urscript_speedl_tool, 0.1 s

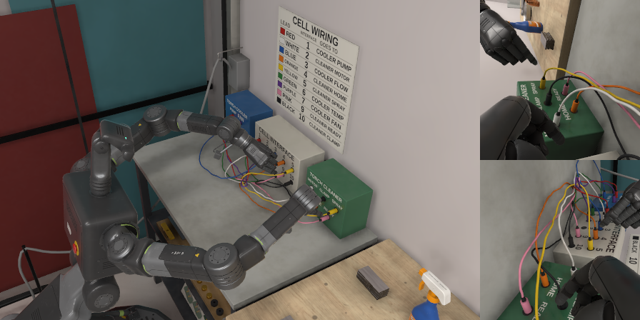R 246 1062 1178, 64 72 29, -54 14 83, 19, tips 15 23 124, 15 70 126, 6 43 74, -10 41 64, -21 39 59. L 115 1060 1410, 61 73 32, -46 0 89, 19, tips 16 -23 124, 15 -70 125, 6 -44 74, -10 -41 64, -22 -40 58. Base. Camera 1215, 0 59 81, 100 0 0

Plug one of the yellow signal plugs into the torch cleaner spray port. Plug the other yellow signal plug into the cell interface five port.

speedl(in_tool([0.059, 0.000, -0.148, 0.00, 0.00, 0.00]), a=5) # right
rq_move(205) # right
set_thumb([0.000, 0.000, 0.000]) # right
set_index([0.000, 0.000, 0.000]) # right
set_middle([0.000, 0.000, 0.000]) # right
set_ring([0.000, 0.000, 0.000]) # right
set_little([0.000, 0.000, 0.000]) # right
speedl(in_tool([0.057, 0.014, -0.147, 0.00, 0.00, 0.00]), a=5) # left
rq_move(204) # left
set_thumb([0.000, 0.000, 0.000]) # left
set_index([0.000, 0.000, 0.000]) # left
set_middle([0.000, 0.000, 0.000]) # left
set_ring([0.000, 0.000, 0.000]) # left
set_little([0.000, 0.000, 0.000]) # left
set_base([0.000, 0.000, 0.00])
